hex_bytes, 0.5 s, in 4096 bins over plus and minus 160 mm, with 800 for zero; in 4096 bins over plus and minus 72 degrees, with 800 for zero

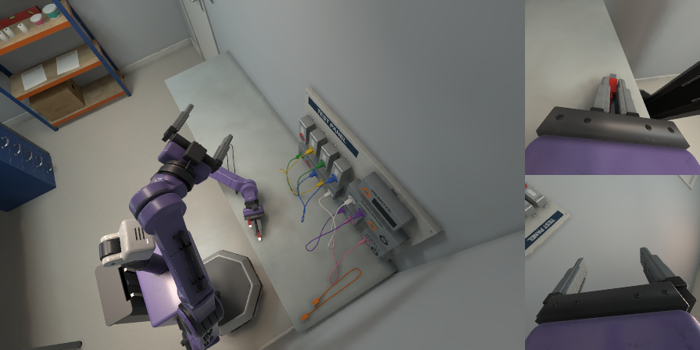R -173 450 353, 29 16 94, -67 -68 32, 94. L -162 1216 314, 16 50 -85, -98 0 -18, 15. Base. Camera 1235, -10 89 45, 99 12 0

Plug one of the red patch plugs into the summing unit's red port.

800800800800800800000A416E941B9977F3719FFF800800800
